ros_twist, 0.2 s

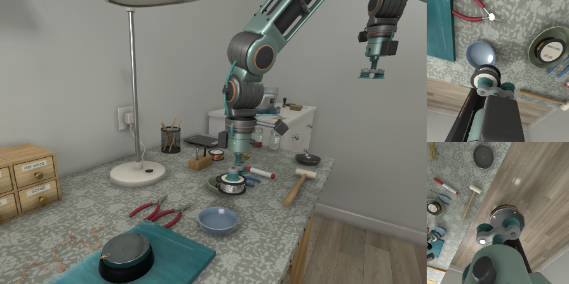R 532 3 331, 0 0 -100, 0 -100 0, 40. L 429 423 105, -1 1 -100, 73 -69 -2, 0. Camera -75 607 336, 93 -23 -28, -23 -97 4

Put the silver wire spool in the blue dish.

right_twist: {linear: {x: 0.000, y: 0.000, z: 0.000}, angular: {x: 0.00, y: 0.00, z: 0.00}}
right_gripper: {position: 0.040}
left_twist: {linear: {x: -0.048, y: 0.108, z: -0.033}, angular: {x: 0.00, y: 0.00, z: 0.00}}
left_gripper: {position: 0.000}
